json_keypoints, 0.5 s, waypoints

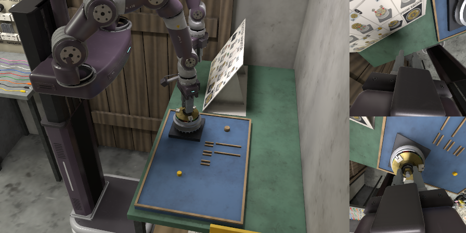R 398 -1 990, 0 1 -100, 56 -83 -1, 28. L 387 248 1053, -1 0 -100, -57 -82 1, 22. Base. Camera 601 -1057 1849, -18 74 -65, 98 22 -2
{"right": {"points": [398.2, -1.9, 1109.7, 384.6, 19.0, 989.8, 411.6, -21.3, 989.5]}, "left": {"points": [388.5, 248.2, 1173.2, 375.5, 230.9, 1053.3, 399.4, 265.3, 1053.1]}, "base": [0.0, 0.0, 0.000]}

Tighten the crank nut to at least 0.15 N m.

{"right": {"points": [398.6, -2.1, 1109.1, 374.4, -5.8, 989.1, 422.0, 2.9, 989.0]}, "left": {"points": [388.5, 248.3, 1173.1, 375.5, 231.0, 1053.3, 399.4, 265.4, 1053.0]}}
